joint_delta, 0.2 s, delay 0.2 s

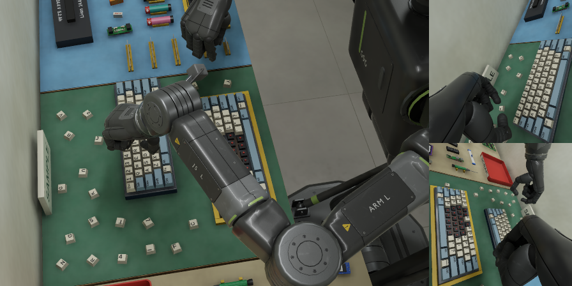R joints 113 60 -93 132 90 -60 27, 367 -127 177, 0 0 -100, 65 76 0, 0, tips 21 44 81, 17 48 125, 6 44 74, -10 41 66, -23 39 60. L joints 90 32 -76 96 74 -69 24, 536 41 145, 0 0 -100, -76 65 0, 9, tips 17 -30 106, 18 -63 108, 6 -43 74, -10 -40 66, -21 -39 60. Torso joints 261. Base. Camera 499 738 1115, -9 -57 -82, -99 17 -1

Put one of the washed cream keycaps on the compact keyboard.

R498499501504500502499500t500500500i500500500m500500500r500500500l500500500 L444422485386503571372500t500500500i500499500m500500499r500500500l500500500 B500500500
